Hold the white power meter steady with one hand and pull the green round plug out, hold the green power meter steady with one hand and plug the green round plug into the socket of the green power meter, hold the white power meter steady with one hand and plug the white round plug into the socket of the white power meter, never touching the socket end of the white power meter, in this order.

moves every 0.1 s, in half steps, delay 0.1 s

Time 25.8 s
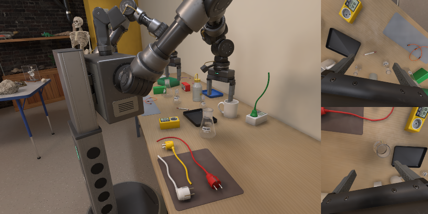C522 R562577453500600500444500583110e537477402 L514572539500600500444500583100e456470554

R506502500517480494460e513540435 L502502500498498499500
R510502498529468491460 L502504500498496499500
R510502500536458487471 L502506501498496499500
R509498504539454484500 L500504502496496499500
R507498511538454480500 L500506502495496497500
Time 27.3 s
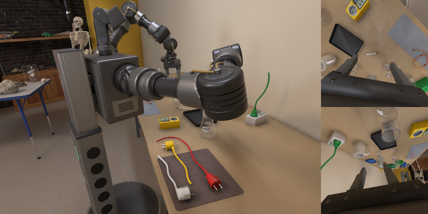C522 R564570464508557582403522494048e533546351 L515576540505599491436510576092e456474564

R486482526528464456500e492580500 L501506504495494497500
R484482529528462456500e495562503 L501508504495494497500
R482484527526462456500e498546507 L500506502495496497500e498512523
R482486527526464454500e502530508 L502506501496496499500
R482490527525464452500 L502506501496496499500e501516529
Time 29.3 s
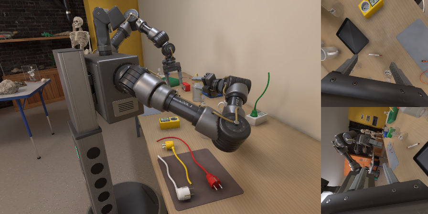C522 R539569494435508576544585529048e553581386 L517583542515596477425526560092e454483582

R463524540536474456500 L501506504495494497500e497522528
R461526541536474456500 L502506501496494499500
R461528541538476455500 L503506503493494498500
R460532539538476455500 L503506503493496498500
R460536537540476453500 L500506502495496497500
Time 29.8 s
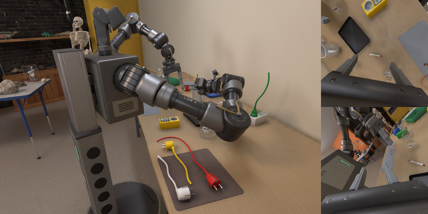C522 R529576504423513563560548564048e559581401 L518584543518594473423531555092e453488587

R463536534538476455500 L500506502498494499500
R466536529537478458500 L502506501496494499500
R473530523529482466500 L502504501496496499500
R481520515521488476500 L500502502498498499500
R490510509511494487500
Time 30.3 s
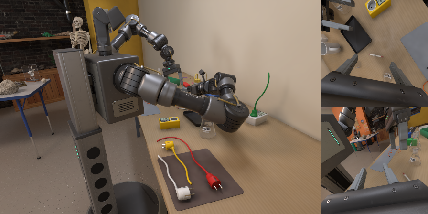C522 R521584512418523553556505583048e562579412 L518586544520593470421534551092e453489590

L500500498
hold
hold
hold
B501500499
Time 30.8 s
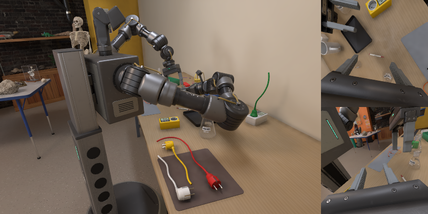C522 R520585512419524553554500584048e562578413 L518586544521593470421534551092e453489590

B507500491
B517500476
B529499459
R508504500 L508504500 B540498445
R508504498 B548497435
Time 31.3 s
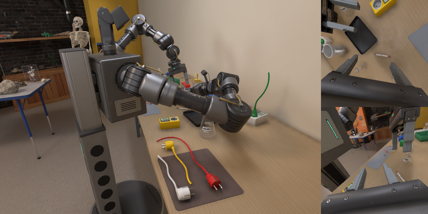C522 R532585508424524561563500578048e565578404 L534586539518593468427534559092e474489591

B553497429
L501500498 B555496427
B554496427
B550497431
B544497442
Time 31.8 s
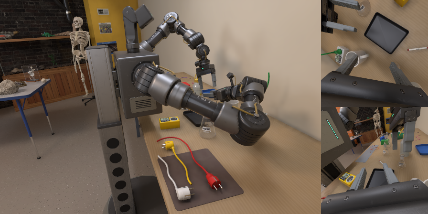C522 R564585491442524578580500559048e568578382 L573586521509593465444534576092e528490586

B535498454
B525499468
B512499486
R495496505 L493496506
hold
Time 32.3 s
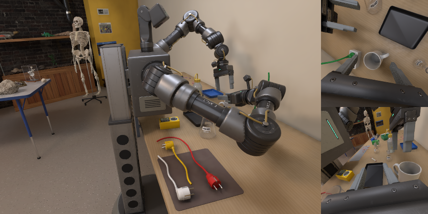C522 R575585482450524583586500551048e568578374 L587586511505593464452533581092e548490581

R496498501 L497498503
hold
hold
hold
hold
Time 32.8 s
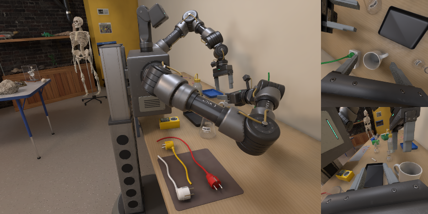C522 R574585482450524583586500551048e568578374 L587586511505593464452534581092e548490581

R503494489 L503494505 B500500500
R514490474 L510490508
R529484450 L520484516
R537480433 L528480520500498502500
R546478419 L533478525
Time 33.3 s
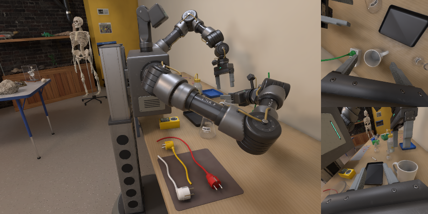C522 R579582473450524583586500551048e567574370 L590583514505593464452533581092e547489583

R549480414 L537480526
R554484412 L540484527
R555488416 L543490524
R559494421e513414495 L546496517502498501500
R561500431e520398507 L548500511
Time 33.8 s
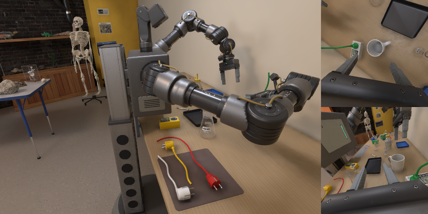C522 R592578452450524584586500551048e567558364 L600579520505594465451533581092e548490582

R571508445e532394531 L555510499
R576520465e545414555 L563520486
R576532498e546448567 L566534469
R571544530e544488569 L566544452500502498500
R560552559e540522570 L559550440
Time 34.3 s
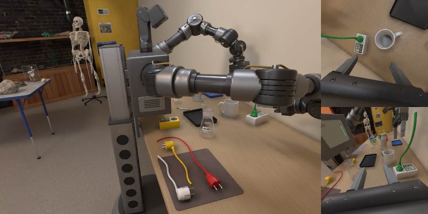C522 R611584446450524583586500551048e577541377 L616585515504594465450532581092e557498571

R548556577e539540575 L551552434500502498500
R540558587e537548581 L543554432
R535558592500502498500e534548586 L539554433497502497500
R528558588e526548586 L532554438
R523554583e521546583 L527550444
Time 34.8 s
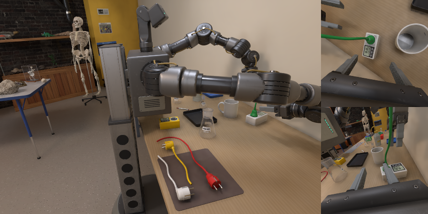C522 R621599468450524583586500551048e585552397 L627600497504593464452533581092e566513554

R516542562e515536566 L518538458500500498500
R511530543 L512526472
R505516521500502500500 L505512486
R500506510 L501504496
hold
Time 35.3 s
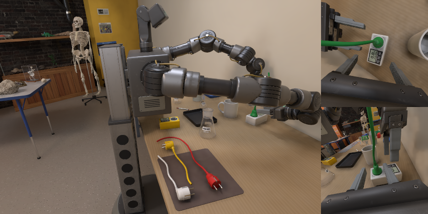C522 R624604476451524584586500551048e587557408 L630605492505593464453534581092e568520547

hold
hold
R499502502500500500486 L501512498500500498490
R497506505 L501526496
R496510509 L502546491498498500500
R495514512 L503556489
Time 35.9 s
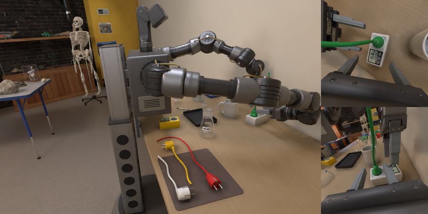C522 R623605477451524584586500551034e587558408 L630611491505593463452535581082e569523546

R492518516498498500500 L502556485
R488520519 L502548485
R485516524 L501534487
R484514527 L500522494
R484512527 L499510496
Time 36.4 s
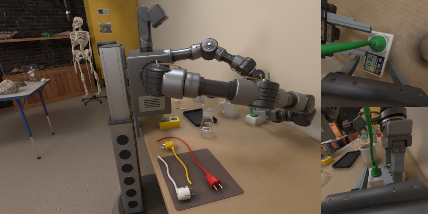C522 R620609482450525583586500551034e587561410 L631621488505593463452535581082e570532542

R484510525 L500504500500498498460
R488506517 L500500500500498500460
R494502510 L500498500500500500460
L500498498500502500490
L500502498500500500490
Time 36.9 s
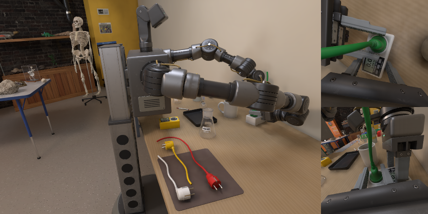C522 R618611486450525583586500551034e587562410 L631620488506593464452535580065e570532542

L500504498500500500490
R500500500500500500466 L500504498500500500490
hold
hold
hold
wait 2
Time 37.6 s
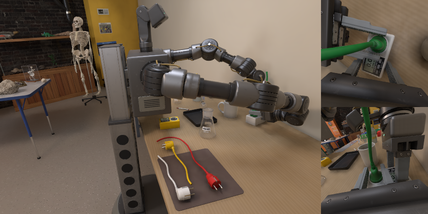C522 R618611486450525583586500551034e587562410 L631621488506593464451534581065e570532542

hold
hold
hold
hold
hold
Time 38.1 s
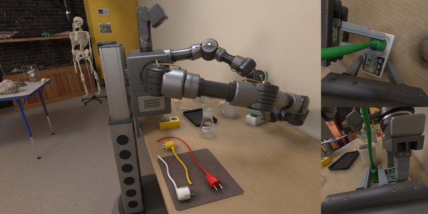C522 R618611486450525583586500551018e587562410 L631620488506593464452534581065e570532542

L500506500
L500508500
L498514500
L498524499
L496534499500500498500
L494544500
L494550500
L494552500
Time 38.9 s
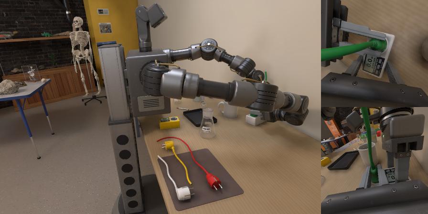C522 R618611485451525584586499551018e587563410 L631621488508593464452535581066e570532542

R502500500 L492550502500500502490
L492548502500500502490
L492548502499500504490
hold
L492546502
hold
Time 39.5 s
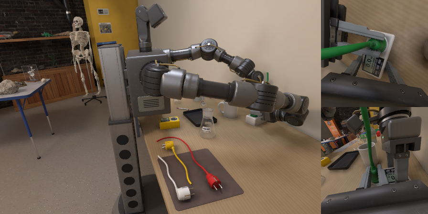C522 R618611485451525584586499551018e587563410 L631621488509593464453536581067e570532542

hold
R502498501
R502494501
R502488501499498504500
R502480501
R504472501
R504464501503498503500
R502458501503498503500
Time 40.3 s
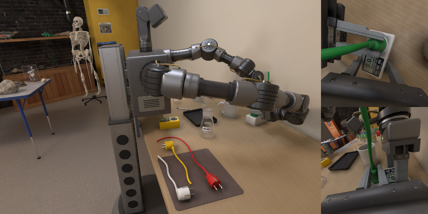C522 R618607485450525583586501551018e587561409 L631622488509593464453536581067e570532543

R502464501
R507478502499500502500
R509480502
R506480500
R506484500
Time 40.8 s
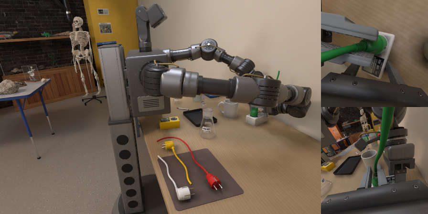C522 R618600486450525583586502551009e587557407 L631622488509593464453536581067e570533542

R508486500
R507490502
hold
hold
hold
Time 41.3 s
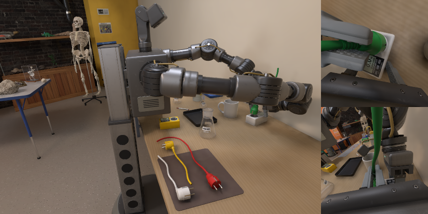C522 R618597486450525583586502551008e587555406 L631622488509593464453536581067e570533542

R507506502500504500500
R507510502500508498500
R508514500497514495500
R508516500496516493500
R508516500497514495500
R509516502499510496500
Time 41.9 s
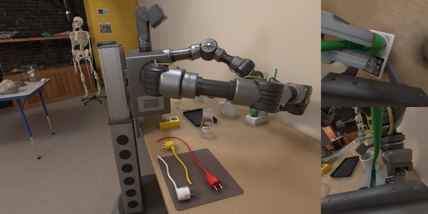C522 R618600486460528587591499542008e585559398 L631622488509593464453536581067e570533543

R509516502500508498500
R507516502
R506516500
R506518500
R506518500
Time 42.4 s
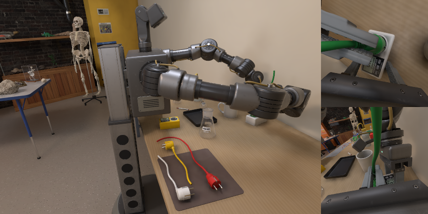C522 R618601486463529588592498539008e584561396 L631622488509593464453536581067e570533542

R506504500 L506506500500500500500
hold
R508500498
hold
hold
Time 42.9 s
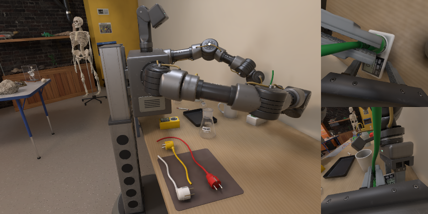C522 R619602486463529588592498539008e584561396 L632621488509593465453535581067e570532542

hold
hold
R501504498
R501506498
R501510498
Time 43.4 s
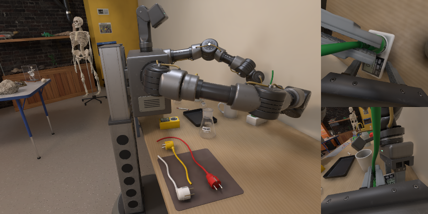C522 R619602486463529588592498539008e584561396 L632621488509593465452535581067e570532542

R501514498
hold
R501514498498500500521
hold
hold
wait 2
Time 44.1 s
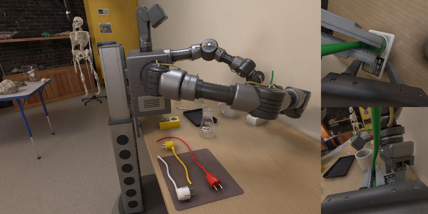C522 R619602486463529589592498539008e584561396 L632621488509593465452535581067e570532541

hold
hold
hold
hold
hold
hold
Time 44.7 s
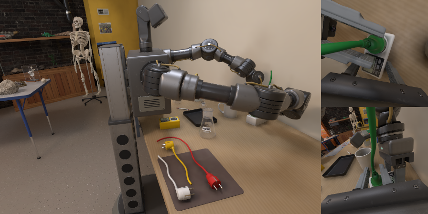C522 R619604486463529588592498539029e584562396 L632621488509593464453536581067e570532542

R500502500500498500500
R500504500500496500500
R500512498502492501500
R501522496505486505500
R501524496506484507500
R501518498503486505500
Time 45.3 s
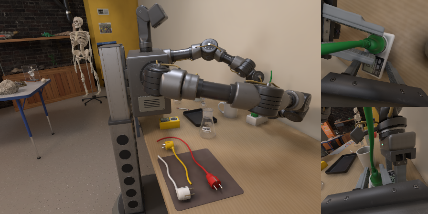C522 R619607485455526586589500547029e586561404 L632621488509593464453536581067e570532542

R500510498502492501500
hold
hold
hold
hold
hold
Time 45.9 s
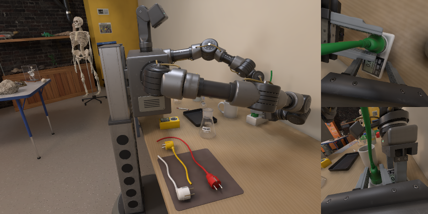C522 R619608485452524584587500550029e586561407 L632621488509593464453536581067e570532542

R500498500 L498512500
R500496500 L498516500
R500494502 L498520500
R502496501 L496524501500500500500
L496526501
hold
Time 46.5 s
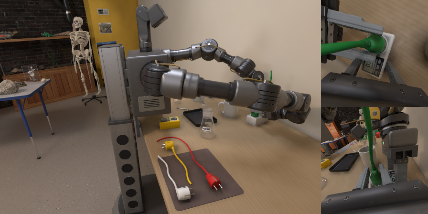C522 R619607485452524584587499550029e586561407 L632621488510593464453536581067e570532542

hold
R502502501500500502471
hold
hold
hold
hold
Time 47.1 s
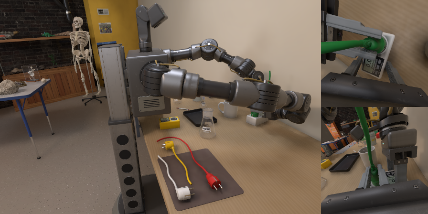C522 R619607485452524584587500549018e586561407 L631621488510593465453536581067e570532542

hold
hold
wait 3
R502496500
R502490500
R502480500
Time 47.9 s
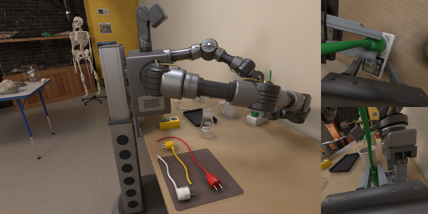C522 R619606485452524585587500549018e586561406 L631621488510593465453536581067e570532542

R502472500
R502472501
R504472501
R504478501
R504484501
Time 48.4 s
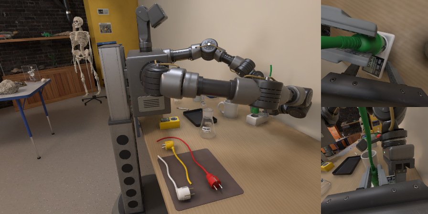C522 R618599485452524584587500549018e586557404 L631621488510593465453536581067e570532542

hold
R504498501
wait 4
R504504501
R507504502
hold
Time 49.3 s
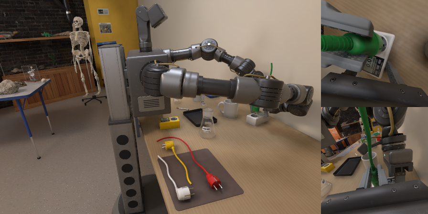C522 R619598485452524584587500550018e587556404 L631621488510593465453536581067e570532542

R504502501
hold
hold
R504500499 L498520500
R505498497 L498516500
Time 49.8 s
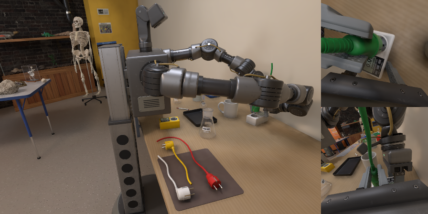C522 R619598485452524584587500550018e587556404 L631621488510593465453536581067e570532542

R510488489 L500510500
R514478480 L500504500
R515468469497500497500 L500502502
R509466463493500496500
R496468458485500491500
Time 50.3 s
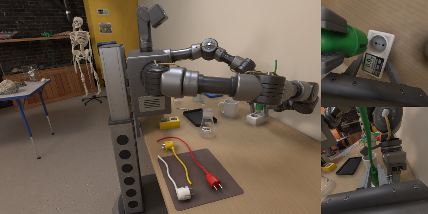C522 R622592479453526584587499549018e586550401 L631621488509593465453535581067e570532542

R481478455476498487500 L500502500498500500515
R467484457469498483500 L500500500
R454488458462498481500 L500496502
R447488462459498477500e474434447 L498476509
R444486465456498474500 L495454514
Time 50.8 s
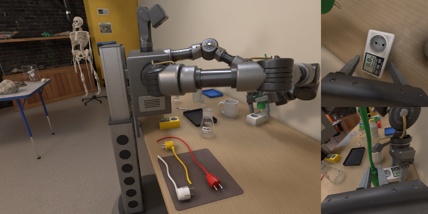C522 R612588467459558570587500550018e581534387 L631618489509593464453536580082e570530543

R440486476454498474500 L493430520
R439484488454498474500 L489416523500500502495
R439484503455498476500 L484408529499500504500
R439482513457498476500 L476410535498502509500
R437484528457498476500 L468414545497502513500
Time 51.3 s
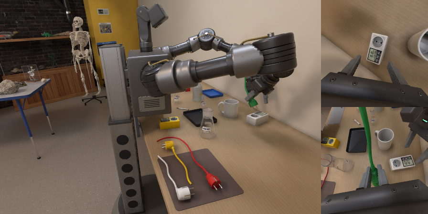C522 R598584466473585545586500551018e577518385 L628599495507593464452535580077e566514551

R435482539454498474500 L461416549498504517500
R435482551454498474500 L454422549497504519500
R438480557459498475500 L453428543497506519500
R440482556464500478500e489424630 L454436532497504521500
R449482552468500481500e474422628 L457446519497504521500
